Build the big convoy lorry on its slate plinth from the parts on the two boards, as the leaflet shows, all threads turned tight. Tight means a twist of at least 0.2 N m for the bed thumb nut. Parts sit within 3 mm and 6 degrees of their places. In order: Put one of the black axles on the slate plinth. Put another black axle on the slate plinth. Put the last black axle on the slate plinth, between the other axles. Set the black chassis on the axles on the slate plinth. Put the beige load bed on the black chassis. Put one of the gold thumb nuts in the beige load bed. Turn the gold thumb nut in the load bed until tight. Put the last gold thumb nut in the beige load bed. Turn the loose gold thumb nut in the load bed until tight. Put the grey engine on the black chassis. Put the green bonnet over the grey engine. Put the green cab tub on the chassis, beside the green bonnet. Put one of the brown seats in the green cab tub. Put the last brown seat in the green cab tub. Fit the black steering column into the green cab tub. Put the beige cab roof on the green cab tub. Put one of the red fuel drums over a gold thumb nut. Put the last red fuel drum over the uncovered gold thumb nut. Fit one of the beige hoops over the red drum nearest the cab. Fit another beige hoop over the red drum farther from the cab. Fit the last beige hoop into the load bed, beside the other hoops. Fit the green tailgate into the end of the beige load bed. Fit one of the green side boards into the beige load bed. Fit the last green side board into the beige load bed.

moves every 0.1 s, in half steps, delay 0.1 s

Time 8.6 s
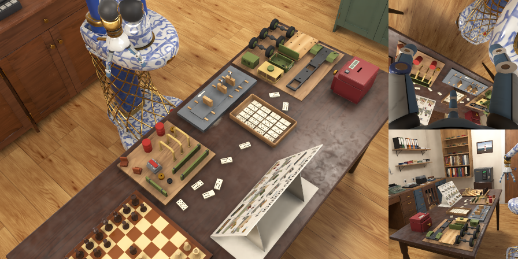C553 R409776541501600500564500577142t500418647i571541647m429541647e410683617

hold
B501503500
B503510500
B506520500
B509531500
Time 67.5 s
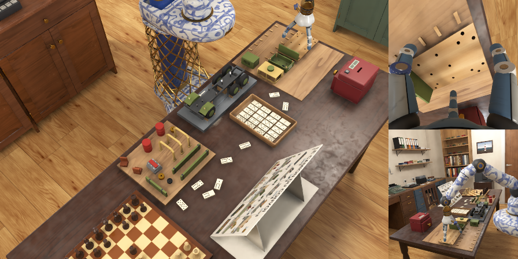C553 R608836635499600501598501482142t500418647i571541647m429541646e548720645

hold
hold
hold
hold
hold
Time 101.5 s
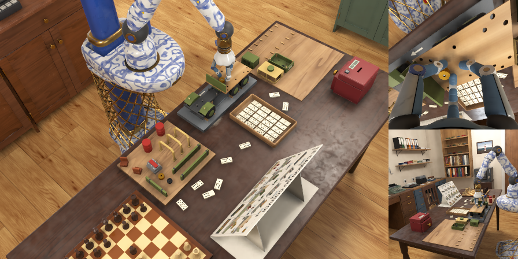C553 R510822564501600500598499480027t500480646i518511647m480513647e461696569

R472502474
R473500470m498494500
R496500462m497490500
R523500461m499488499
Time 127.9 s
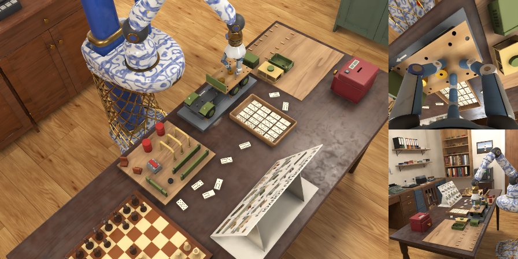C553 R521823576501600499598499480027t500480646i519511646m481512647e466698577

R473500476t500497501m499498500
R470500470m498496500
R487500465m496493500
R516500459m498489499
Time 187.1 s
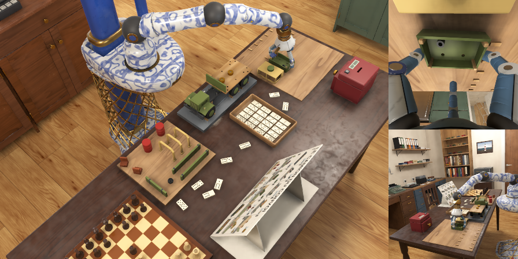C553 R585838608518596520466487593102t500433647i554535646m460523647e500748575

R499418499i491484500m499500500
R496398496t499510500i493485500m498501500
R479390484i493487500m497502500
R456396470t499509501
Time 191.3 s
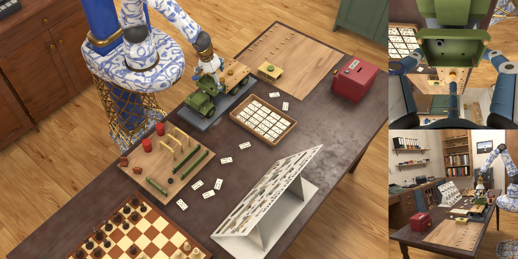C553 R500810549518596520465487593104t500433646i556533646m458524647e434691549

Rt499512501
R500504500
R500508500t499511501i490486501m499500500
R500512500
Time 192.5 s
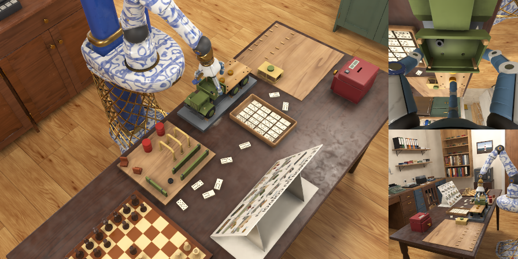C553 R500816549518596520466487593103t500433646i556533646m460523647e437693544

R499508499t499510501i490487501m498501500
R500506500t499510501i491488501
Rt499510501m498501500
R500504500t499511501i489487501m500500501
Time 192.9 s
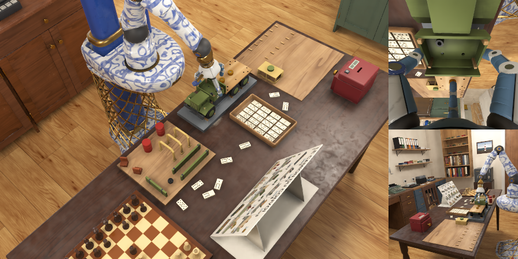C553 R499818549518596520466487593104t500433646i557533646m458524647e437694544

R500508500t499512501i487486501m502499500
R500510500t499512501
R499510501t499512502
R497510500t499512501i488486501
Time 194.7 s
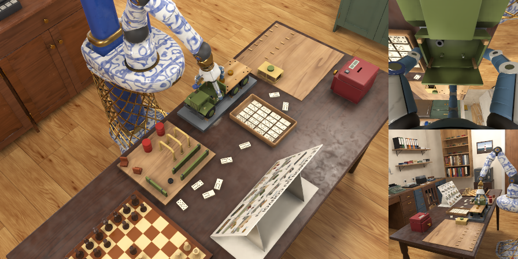C553 R499822549518596519466488593109t500430646i558534646m457525647e440696541

R500500500t500494500i509504500m481511500
Rt500499500i505502500
Rt500502500i500500501
Ri497498500
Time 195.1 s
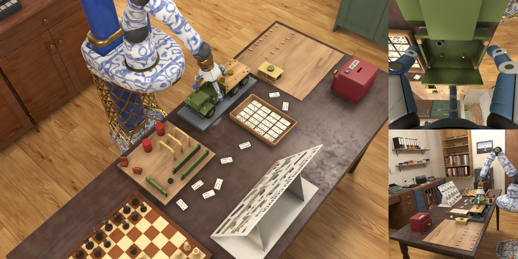C553 R499822549518596519466488593133t500425646i567539646m439535647e440696541

Rt500502500i496498500
hold
hold
R500474500t500504500i497498500m503499499
R497450497500502500500t500510500i492495500m508496499
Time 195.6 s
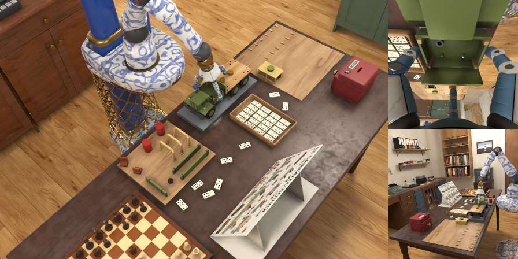C553 R499821549518596519466488593128t500428646i562536646m438536647e439695542

R486440486499512501500t500511500i489494500m510495499
R475446472499524501500t500509500i489494500m510494500
R459466453499536504500t500506500i489494500m511493500
R449488440499546504500t500504500i489494500m511493500
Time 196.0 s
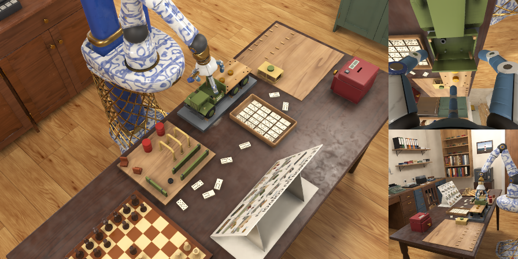C553 R494810543520597515482489598101t500440646i550529646m450529646e430689552

R447498432499552504500t500505500i489494500m511493500
R444500432497552506500t500507500i490494500m511494500
R442500433497552506500t500509500i490494500m511494500
R442500433499552507500t500509500i490494500m510494500
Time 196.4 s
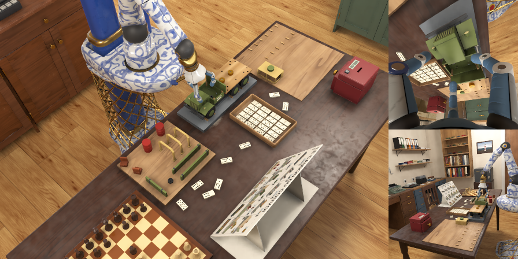C553 R483810528521598506519490598077t500447646i538522646m463521646e426687555

R444498432499552507500t500509500i490494500m510494500
R444498432499552507500t500512500i491495500m505497500
R445500433499554507500t500512500i496497500m504498500
R445500433499552507500t500512500i497498500m503498500
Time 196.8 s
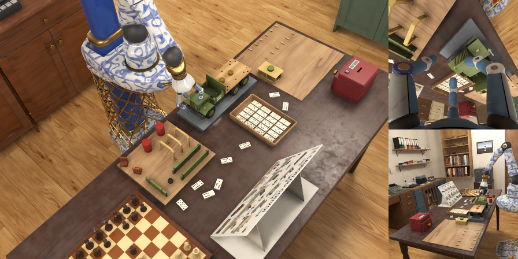C553 R472810516518598500551491586055t500459646i528516647m471517646e424687556

R445500433500552506500t500501500i498498500
R444500432501552507500t500503499i492496498m508496498
R445500430501552507500t500504500i499500500m501500500
R445500430501552507500t500503500i498499500m502499500
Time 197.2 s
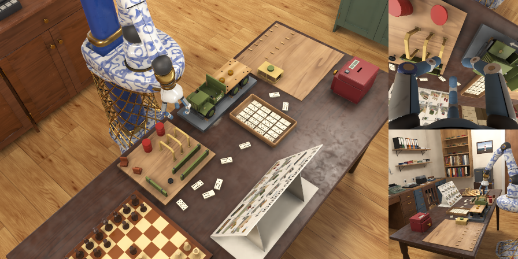C553 R459810499512599495582493556042t500467646i523513646m477514645e423689551

R445498433500552506500t500506499i495497498m504497498
R445500433501554504500t500502501i502501501m498501501
R445502430503554506500t500501501
R445506430503552506500
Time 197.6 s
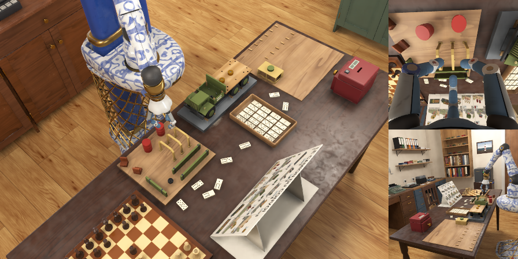C553 R447810485507600493598495520041t500470647i523514646m476514646e423691544

R447510432503552506500
R445516433503554503500
R447524435503552503500
R447530435503548503500
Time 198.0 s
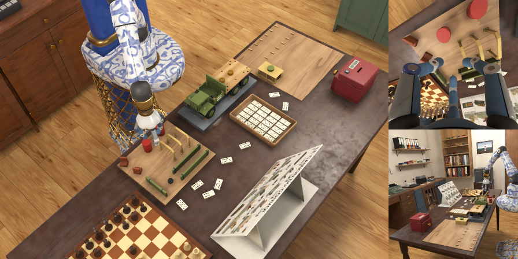C553 R435813470502600495598497482043t500470647i525515647m474515647e423697534

R449536438503544503500
R451542439503544500500
R454546442503544500500
R455548443501542501500
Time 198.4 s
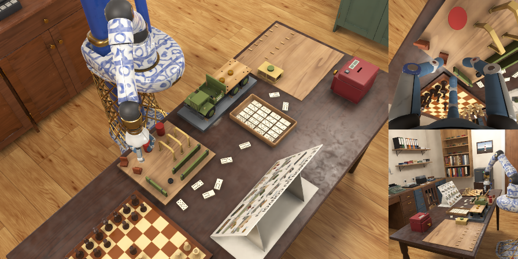C553 R425822458500600499587499451044t500470647i525515647m474515647e422707521

R462542453501536501500
R470534464500528500500
R483518480500516500500
R493506493
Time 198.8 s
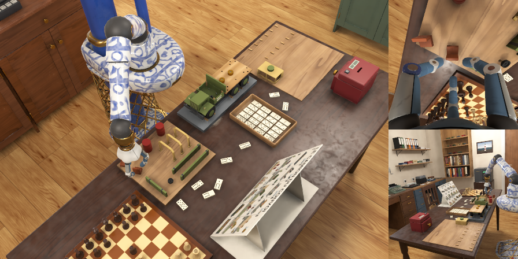C553 R419829450500600501575500434044t500470647i525515647m474515647e421716513

hold
hold
hold
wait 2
R500512500499500499500
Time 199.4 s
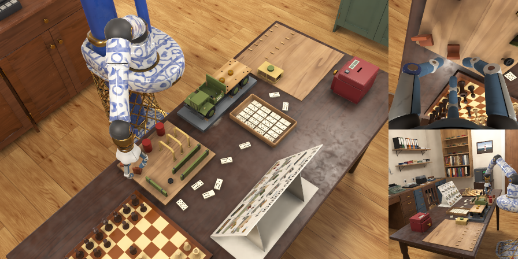C553 R418829450500600500575500434044t500470647i525515647m474515647e421716513

R500526500
R499530501499502499500
R500524500
hold
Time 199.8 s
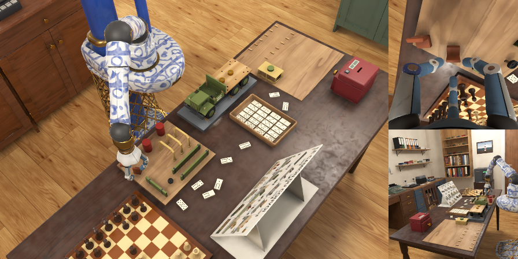C553 R418834450500600499575499433044t500470647i525515647m474515647e420718511

R500504500
hold
Rt500506500i495497500m505497500
hold
Rt500506500i495497500
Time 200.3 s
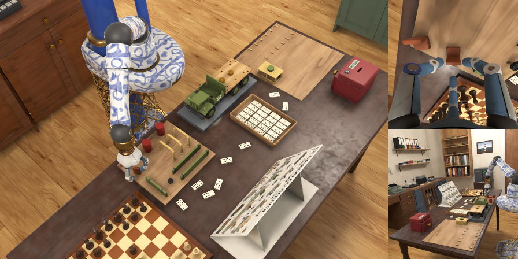C553 R418835450501600499575499433039t500473647i523514647m476514647e420718511

Rt500505500i496497500m505497500
Rt500504498i495497497m504498498
Rt500504498i495496497m504498498
Rt500506498i493494497m505497498
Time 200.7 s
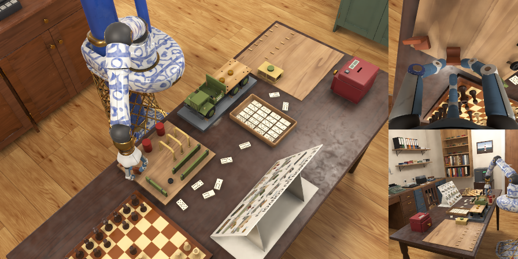C553 R418835450501600499575499433030t500476647i520513647m482511646e420718511

Rm503498499
Ri495494498
hold
hold
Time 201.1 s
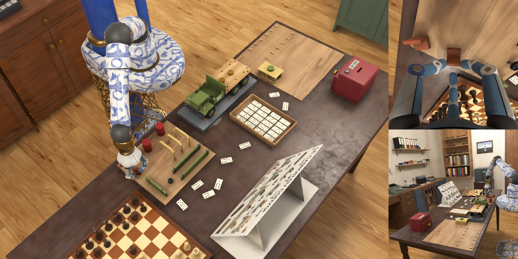C553 R418835450501600499575499433027t500477647i519514647m485509645e420718511

R500476500
R501446501
R504412507
R513396518500494500500i496492498
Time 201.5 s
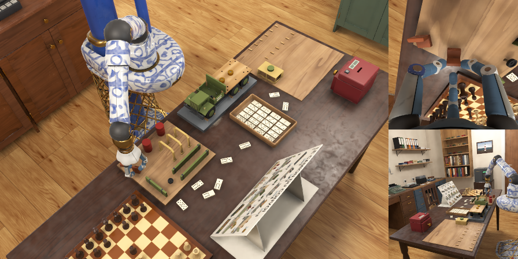C553 R419828450501600499575499433027t500477647i519514647m485509645e420713516

R534410545503468500500
R556440574503438500500
R573466594503422500500
R581480605501418501500
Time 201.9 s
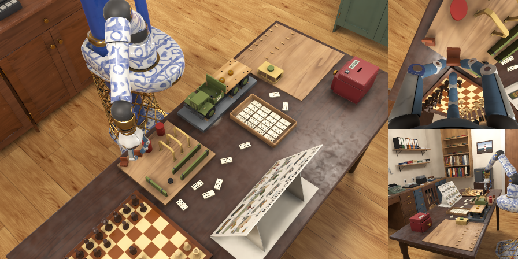C553 R427811461501600499591499458027t500477647i520513647m485509644e422700530

R581488608501418501500
R581488608503418500500
R583488609503418500500
R583488609503418500500
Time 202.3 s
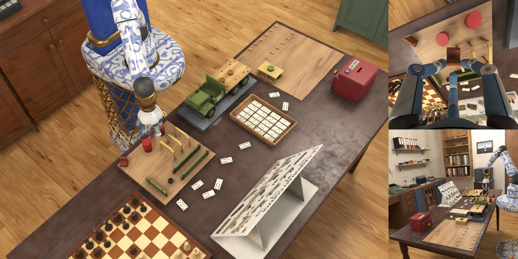C553 R442809481500600499600500508027t500477647i521513647m485509644e424693541

R583488609501418501500
R581490608501418501500
R581490608503418500500
R581490608503418500500
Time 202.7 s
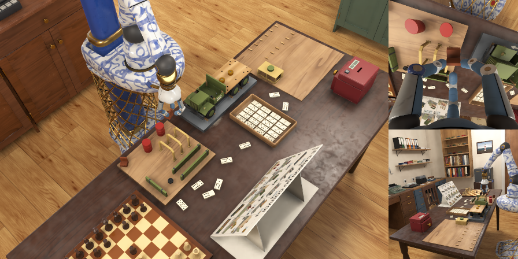C553 R461806506499600499574501568027t500477647i521513647m485509644e427687557

R583492609503418500500
R584496608501418499500
R583498606501418499500
R581500608501418499500
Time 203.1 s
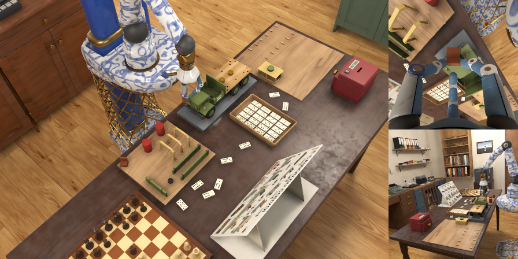C553 R478805529500600498524502597027t500477647i521513647m485509644e430686564

R577508604503420500500
R572518592503428500500
R552530567501450499500
R531534540503472497500
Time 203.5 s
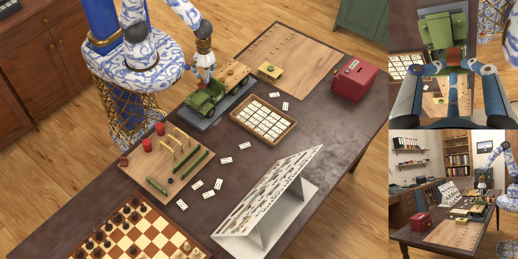C553 R493807549500600498471502596027t500477647i521513647m485509644e437688561

R513524518503488497500
hold
hold
hold
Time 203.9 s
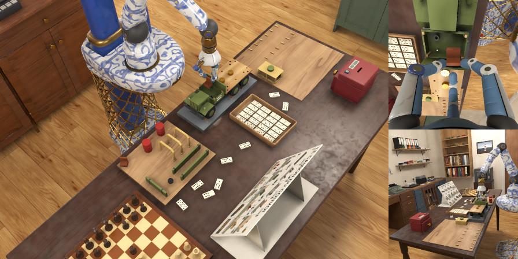C553 R495811553501600499463501593027t500477647i521513647m485509644e440689559

hold
R501500501
hold
hold
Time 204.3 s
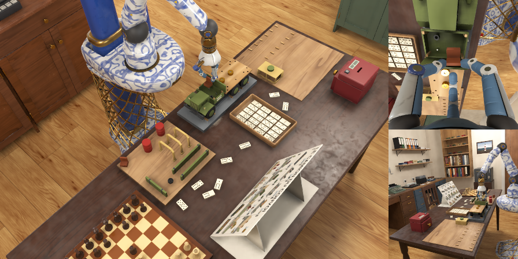C553 R496811553501600499463501593027t500477647i521513647m485509644e440689559

hold
R500502500500502500500
R501504501500504500500
R503506503501506501500
R503508503501506501500
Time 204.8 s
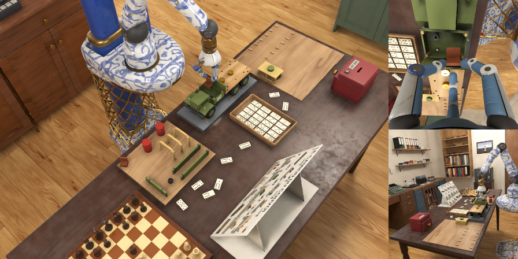C553 R496812553500600500466501594027t500477647i521513647m485509644e441689558

hold
R501504501
R499504501
R500506500
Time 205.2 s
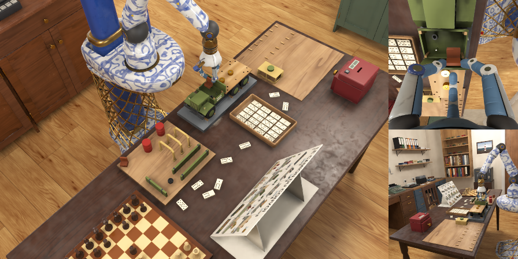C553 R496813553500600500467500594027t500477647i521513647m485509644e442690557

R500508500
R501508501
R501508501
R501506501
